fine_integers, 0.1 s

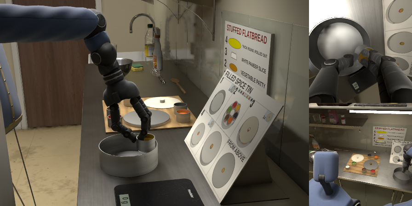R 778 -305 109, 37 -3 -93, 93 -7 37, 6, tips 0 -18 176, 15 11 178, -15 10 178. Base. Camera 983 -1384 560, -13 94 -30, 99 13 -1
77846,-30491,10886,20828,19348,3657,578,0,-1752,17640,1517,1111,17823,-1517,1041,17796,0,0,0

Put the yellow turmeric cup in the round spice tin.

77837,-30441,8886,20823,19346,3680,0,0,-639,17218,1517,274,17469,-1517,186,17467,-3,-3,0
